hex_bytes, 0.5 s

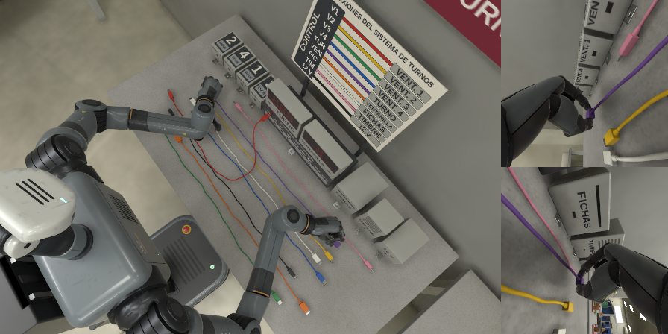R 286 1118 97, 43 71 -56, 89 -22 39, 5, tips 15 31 123, 25 60 125, 6 44 70, -13 40 62. L -167 1115 676, -42 71 56, -60 25 -76, 7, tips 15 -28 123, 25 -58 125, 6 -44 71, -13 -41 63. Base. Camera 1982, 0 95 30, 100 0 0

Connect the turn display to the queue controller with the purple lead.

7F18077F0800800800FFF8008008008008008008008017CF7FF80E7D87F98017FE800800800FFF8008008008008008008007FF7D47FF8007D4800800800
